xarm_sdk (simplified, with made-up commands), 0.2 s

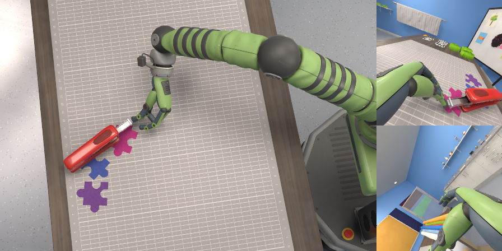R 512 -25 305, 2 100 -1, 100 -2 5, 118, tips 15 -28 141, 23 110 144, 6 110 144. L 161 901 41, -35 65 -67, 88 48 0, 4, tips 17 -27 146, 15 -59 144, 6 -34 82. Camera -386 889 1775, 28 -7 -96, -15 -99 3
right.set_servo_cartesian([511.8, -24.6, 304.6, 102.7, -87.3, 166.0])
right.set_gripper_position(850)
right.move_thumb(15.1, -27.7, 140.8)
right.move_index(23.2, 110.2, 143.8)
right.move_middle(6.2, 110.4, 143.8)
left.set_servo_cartesian([160.7, 900.8, 41.2, 179.7, -47.6, 118.9])
left.set_gripper_position(31)
left.move_thumb(16.8, -27.1, 146.4)
left.move_index(15.3, -58.9, 143.9)
left.move_middle(6.3, -33.7, 81.5)

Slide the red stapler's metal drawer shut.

right.set_servo_cartesian([511.8, -24.7, 304.6, 101.1, -87.2, 167.7])
left.set_servo_cartesian([147.5, 924.4, 41.7, 179.7, -47.7, 118.9])
left.set_gripper_position(41)
left.move_thumb(14.8, -21.1, 145.4)
left.move_index(15.2, -57.8, 143.7)
left.move_middle(6.3, -33.7, 83.5)
